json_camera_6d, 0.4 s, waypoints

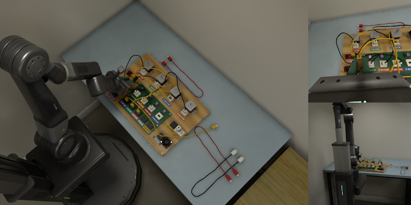R -117 -104 1255, 47 -19 86, 70 68 -23, 13. Base. Camera 1237, -7 -37 -93
{"arm": {"position": [-0.117, -0.104, 1.255], "rotation": [0.541, -0.713, -0.446, 0.699, 0.676, -0.232], "gripper": 0.013}, "base": [0.000, 0.000, 0.000]}

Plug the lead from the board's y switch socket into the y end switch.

{"arm": {"position": [-0.162, -0.098, 1.309], "rotation": [0.549, -0.719, -0.427, 0.660, 0.686, -0.306], "gripper": 0.000}, "base": [0.000, 0.000, 0.000]}
